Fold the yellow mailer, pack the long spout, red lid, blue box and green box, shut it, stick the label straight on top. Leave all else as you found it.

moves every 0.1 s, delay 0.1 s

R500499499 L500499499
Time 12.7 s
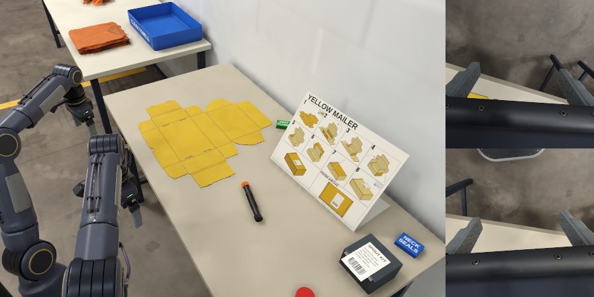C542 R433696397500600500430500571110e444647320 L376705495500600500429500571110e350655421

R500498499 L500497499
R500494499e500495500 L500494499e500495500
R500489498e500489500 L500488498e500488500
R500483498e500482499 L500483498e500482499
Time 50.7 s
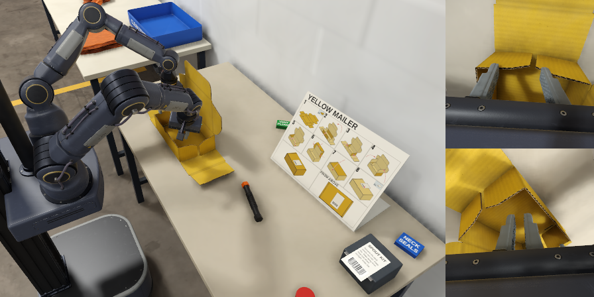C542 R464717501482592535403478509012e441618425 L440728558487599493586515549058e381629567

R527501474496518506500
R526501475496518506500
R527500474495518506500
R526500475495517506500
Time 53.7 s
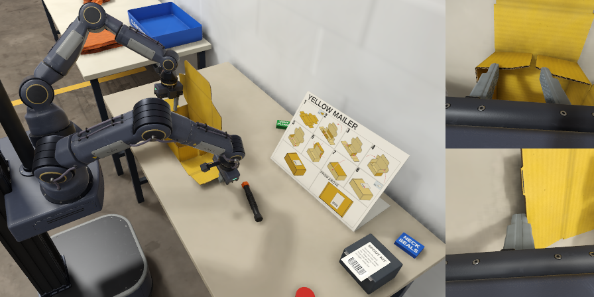C542 R498742472484594530454466582000e454636426 L440728558487599493586515549058e381629567

R487473521
R484478527501500501500
R482484531503500502500
R481493533507500504500
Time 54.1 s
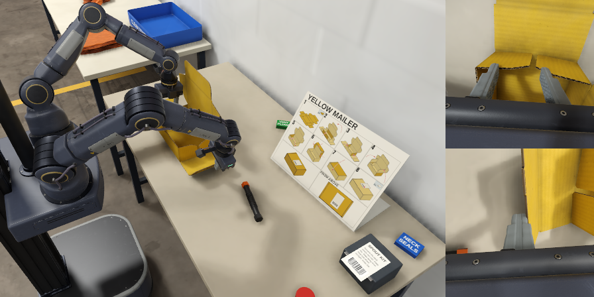C542 R493732481483594530454465582000e450630429 L440728558487599493586515549058e381629567

R483501531510500505500
R490512517507500504500
R498520503
R503524493
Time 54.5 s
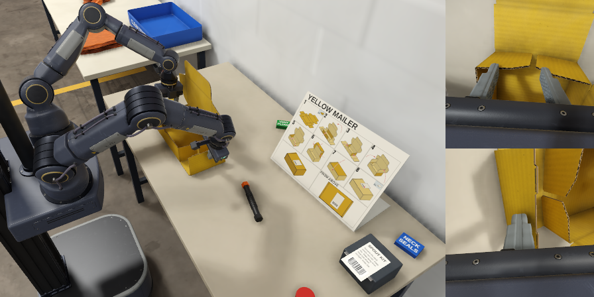C542 R488732490478590539456455578000e452632429 L440728558487599493586515549058e381629567

R503520493499500499500
R500503498497500498500
R497483505496500498500
R492471514495500497500
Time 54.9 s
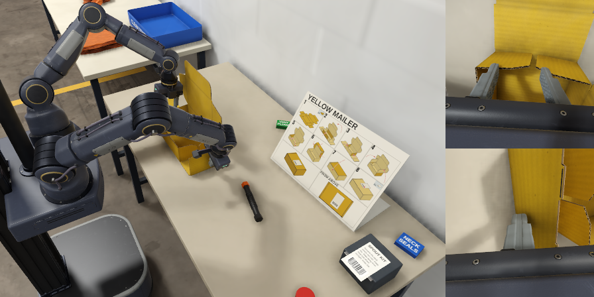C542 R489738488479590537456457579000e453634430 L440728558487599493586515549058e381629567

R488467521494500496500
R484471527492500495500
R481474533490500494500
R479481538487499493500
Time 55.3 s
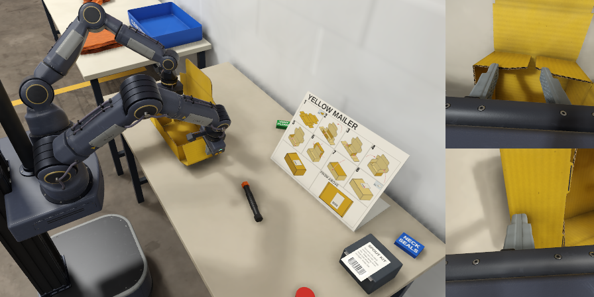C542 R485727495484594530454466582000e447626436 L440727558487599493586514549058e381629567

R477488540486500492500 L497512501
R478496540488501488500
R479502537492501484500
R483507530497501483500
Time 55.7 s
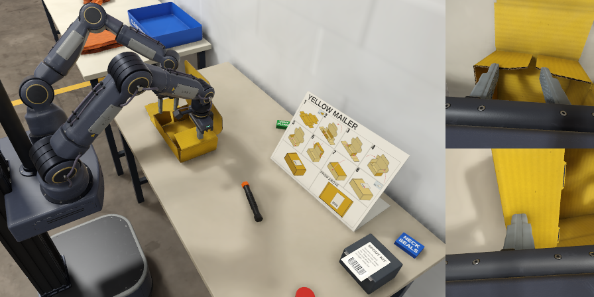C542 R476723511498599511451489587000e434618457 L440727557486599492586516548057e381629567

R486512523502501484500
R492517513502501485500
R496521505500500484500
R500524499499499483500
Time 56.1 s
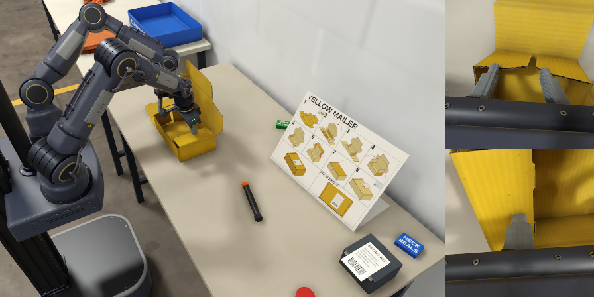C542 R471728519521597511451500587000e424617469 L440727558486599492586516548058e381629567

R501524496499499482500
R502524494498499483500
R502522494498499485500
R505515491499499491500
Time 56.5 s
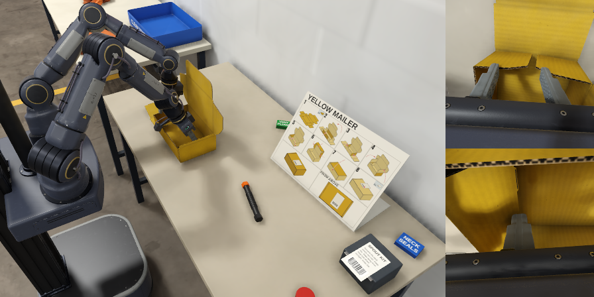C542 R472738518543590510451514586000e409622488 L440727558486599492586516548058e381629567

R506508490499500496500
R505509492
R503513495
R501512497
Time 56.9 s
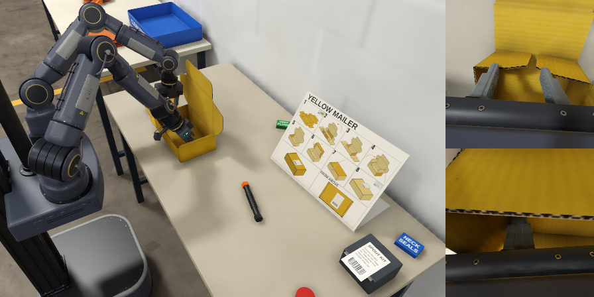C542 R473742516549587510452517586000e406626492 L440727558487599492586515548058e381629567

hold
hold
R501507499502500500500
hold
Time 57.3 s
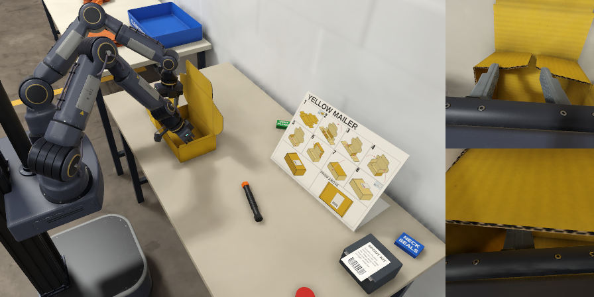C542 R473743515548587508452519585000e406626492 L440727558487599492586515548058e381629567

hold
L499510496
L501508493
L502506492
L502502494500499500500
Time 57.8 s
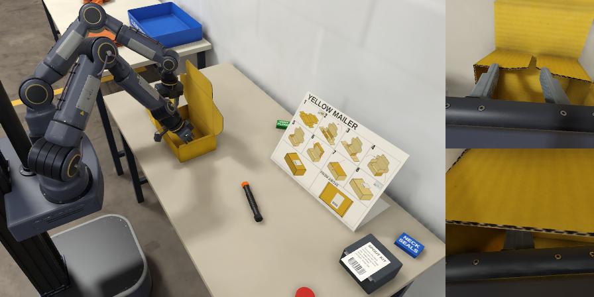C542 R473743515548587508452519585000e406626492 L441727556486599492586516549058e382629567

L503492499502496495500
L504481504503492489500
L501478510503488489500
L495486515501486493500
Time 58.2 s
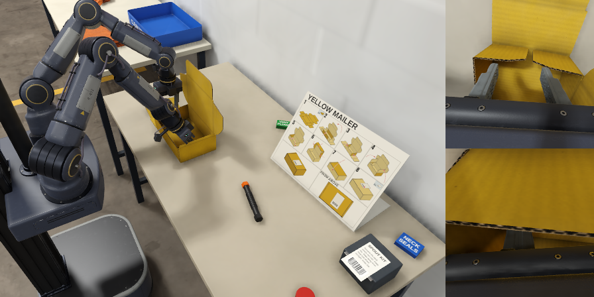C542 R473743515548587508452519585000e406626492 L442722558498600495581504558059e376623566

L492494521498483498500
L489498526496481500500
L488499527495481502500
L487500528495481502500
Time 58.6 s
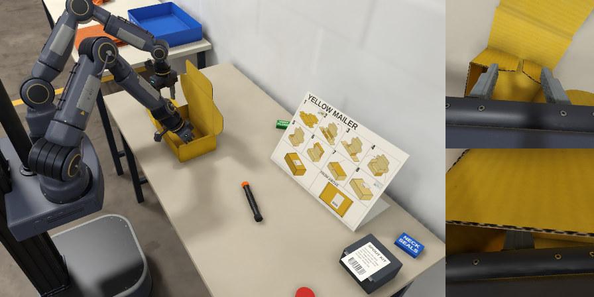C542 R473743515548587507452519585000e406626492 L437720568501600491564506576059e370621569

L487500528495481502500
L487500528496481502500
L487499528496480502500
L488499528495480502500
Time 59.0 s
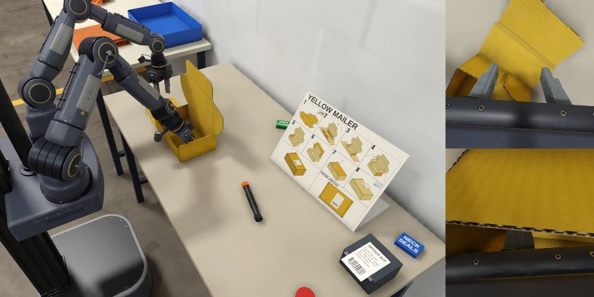C542 R473743515548587508452519585000e406626492 L432720580502599485541513590059e365622573

L488500528495480502500
L487500528495481502500
L487500528496481502500
L488499526496482502500
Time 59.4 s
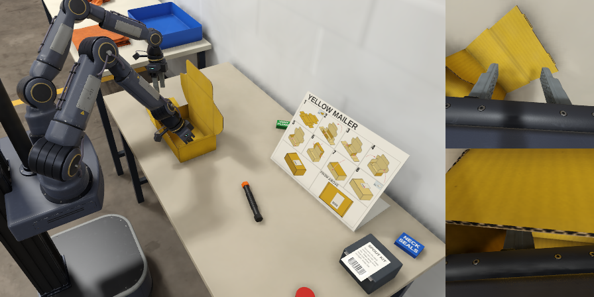C542 R473743515548587507452519585000e406626492 L427720592504598479514521597059e362624577

L493500515497488501500
hold
L500499499
L500499499
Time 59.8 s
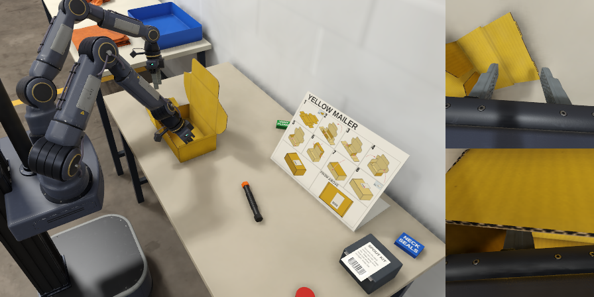C542 R473743515548587508452519585000e406626492 L425720596506597476503523597059e361625579

hold
Le494505506
Le490509512
Le488511514
Le489512513
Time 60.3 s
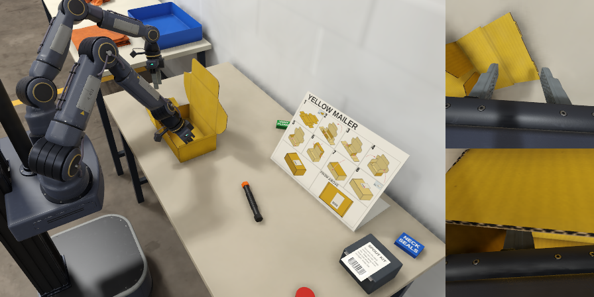C542 R473743515548587507452519585000e406626492 L425720596506597477503523597059e357628582

Le489513513
L500500499500500500460e489514513
L499506501499494500460e492513512
L498515504497487501460e496513509
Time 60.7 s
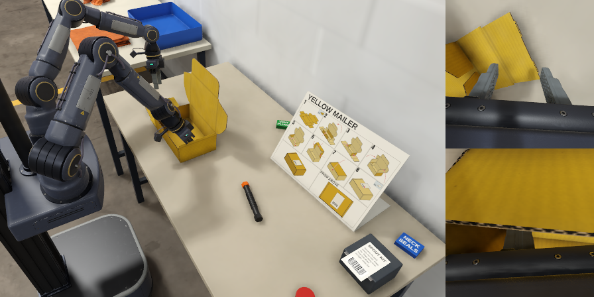C542 R473743515548587507452519585000e406626492 L425720596506597477503523597059e354632586

L498521506496482501500
L498522507496481501500
L498522507496481501460
L498522507495481501464
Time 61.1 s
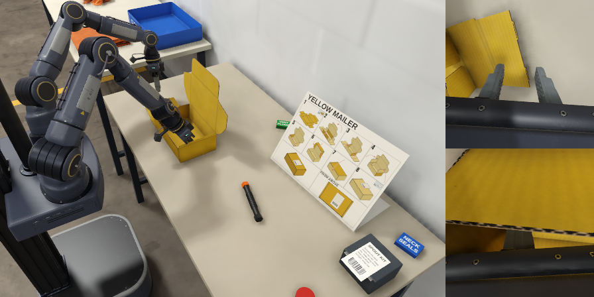C542 R473743515548587507452519585000e406626492 L424729599511596473479529593028e353638590

L497522507495482501500
L498521507496482501500
L500523502498487501500
L503524495
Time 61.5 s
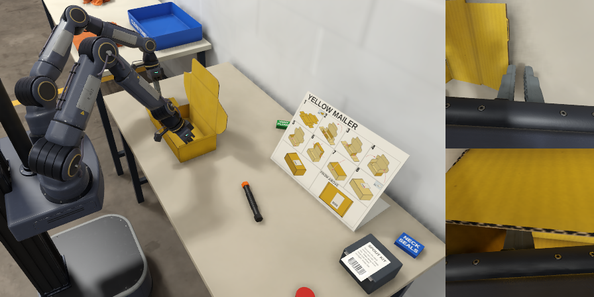C542 R473743515548587507452519585000e406626492 L423738603516594471455534583000e353643593

L506517489
L507507487500500500500
L507492486
L506480486
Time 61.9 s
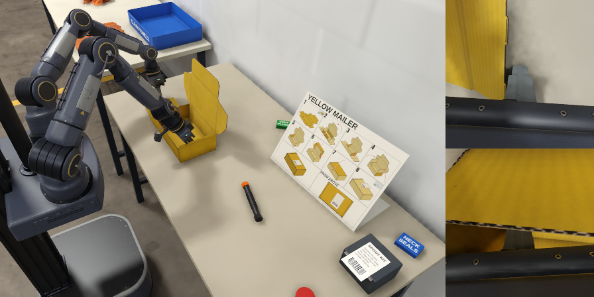C542 R473743515548587507452519585000e406626492 L425744599517594471453534582000e355645593

L508472485
L511472480
L514476474
L517482469498500499500
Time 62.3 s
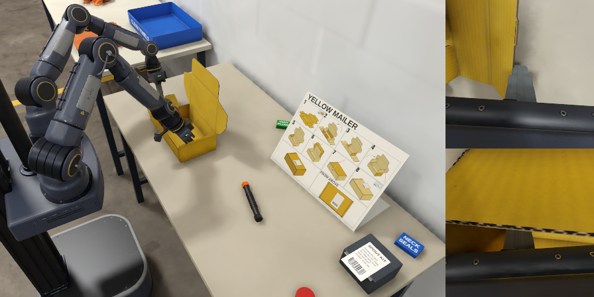C542 R473743515548587507452519585000e407626492 L429734593517594471453534582000e356637588

L518491467494500497500e503503500
L518499467490500494500e501513507
L510510479491501495500
L502519493
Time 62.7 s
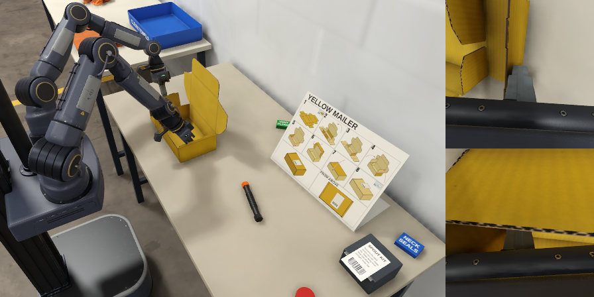C542 R473743515548587507452519585000e407626492 L436731581522590463455543578000e357640589

L497524503500500500500
L495522507502500501500
L497506503503500501500
L502486496504500502500
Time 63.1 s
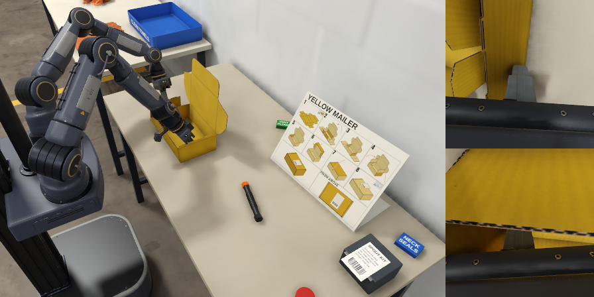C542 R473743515548587507452519585000e406626492 L435740582522590462456544578000e358643591

L507472486505500503500
L511468480506500504500
L514469473508500504500
L516473469510500505500
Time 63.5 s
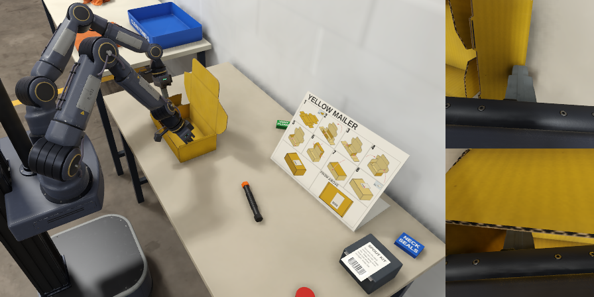C542 R473743515548587507452519585000e407626492 L438730577518593469454536581000e362633584

L520480463512500507500
L521487460514500508500
L522495459516500505500e533487464
L520501462517499500500e528489464
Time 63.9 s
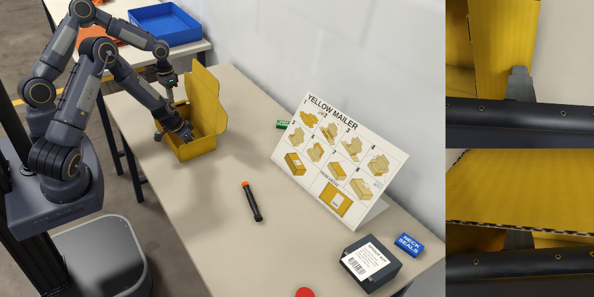C542 R473743515548587507452519585000e406626492 L446722563509599486451517586000e374625570

L517507468516499495500e521489467
L513510475513499491500
L508516485512500490500
L503520493514500491500
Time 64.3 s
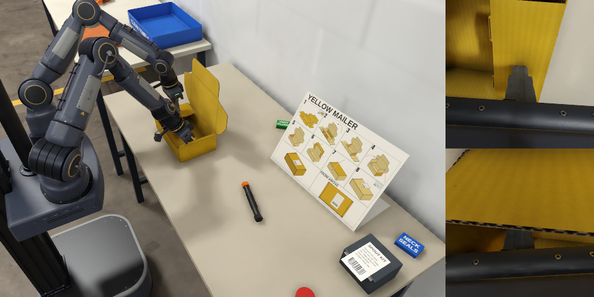C542 R473743515548587507452519585000e406626492 L452725552515599505450503587000e380622560

L500523499515500491500
L498523502515501492500
R500502502 L497524504515501493500
R499498504 L497523504515501494500
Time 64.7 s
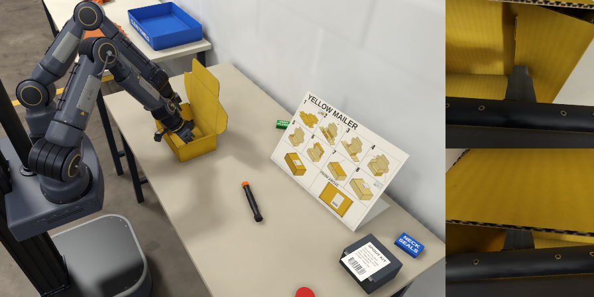C542 R473743515548587507452520585000e406626492 L453735551528592526451490587000e389619541

R500495503503499499500 L495516506510501496500
R502493498 L493508510
R506494488 L489502517
R511496480 L487500521501499500500
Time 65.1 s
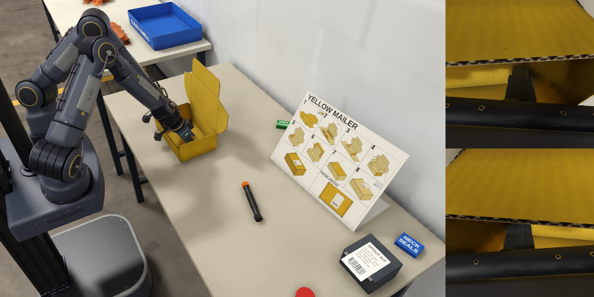C542 R473741516548587510451518585000e406624490 L451741554533587536452484586000e393621530

R512498477 L487499522
R511499479 L488500520e498500509
R510501481 L489502519
R508503483 L490505518
